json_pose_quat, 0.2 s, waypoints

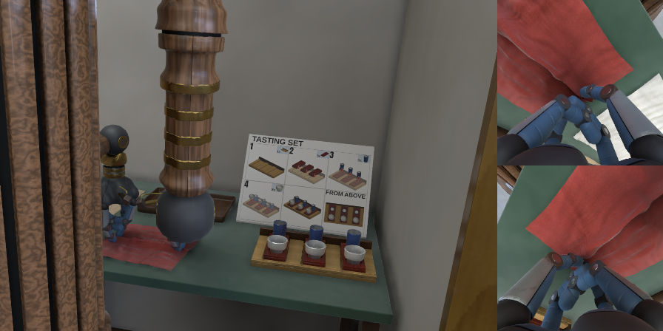R 482 -20 18, 1 0 -100, 99 12 1, 0, tips 0 -5 174, -26 0 111, 0 14 179, 14 0 140. L 458 173 18, -1 -1 -100, -99 -13 1, 17, tips 0 13 178, -26 0 112, 0 -23 179, 16 0 144. Base. Camera -587 -576 617, 91 31 -28, 34 -94 6
{"right": {"position": [0.482, -0.020, 0.018], "rotation": [0.003, 0.662, 0.750, 0.002], "gripper": 0.000, "thumb": [0.000, -0.005, 0.174], "index": [-0.026, 0.000, 0.111], "middle": [0.000, 0.014, 0.179], "ring": [0.014, 0.000, 0.140]}, "left": {"position": [0.458, 0.173, 0.018], "rotation": [0.005, 0.750, -0.661, -0.001], "gripper": 0.017, "thumb": [0.000, 0.013, 0.178], "index": [-0.026, 0.000, 0.112], "middle": [0.000, -0.023, 0.179], "ring": [0.016, 0.000, 0.144]}, "base": [0.000, 0.000, 0.000]}

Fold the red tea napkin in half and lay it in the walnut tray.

{"right": {"position": [0.478, -0.021, 0.013], "rotation": [0.000, 0.659, 0.752, -0.002], "gripper": 0.001, "thumb": [0.000, -0.004, 0.174], "index": [-0.026, 0.000, 0.113], "middle": [0.000, 0.010, 0.179], "ring": [0.019, 0.000, 0.133]}, "left": {"position": [0.456, 0.173, 0.014], "rotation": [0.002, 0.754, -0.657, 0.001], "gripper": 0.006, "thumb": [0.000, 0.002, 0.173], "index": [-0.025, 0.000, 0.114], "middle": [0.000, -0.024, 0.180], "ring": [0.021, 0.000, 0.138]}}
